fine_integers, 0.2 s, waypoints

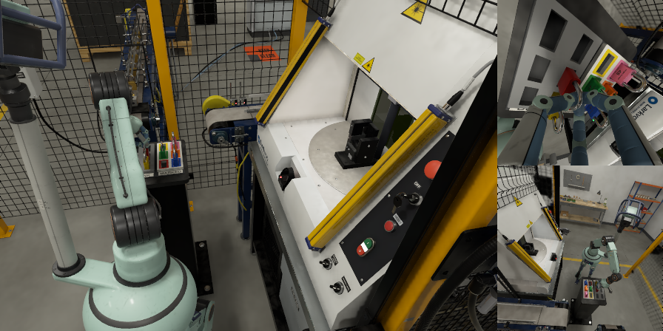R 463 222 84, 17 -38 -91, 36 -83 42, 0, tips 0 -7 143, 5 1 142, -6 1 142. Base. Camera -564 -414 929, 75 14 -64, 20 -98 2
46288,22239,8357,26590,5576,1219,0,0,-682,14317,482,97,14232,-560,117,14239,0,0,0

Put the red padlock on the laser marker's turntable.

46292,22240,8781,26597,5576,1223,791,0,71,13805,-610,-343,13437,584,-321,13443,9,-13,0
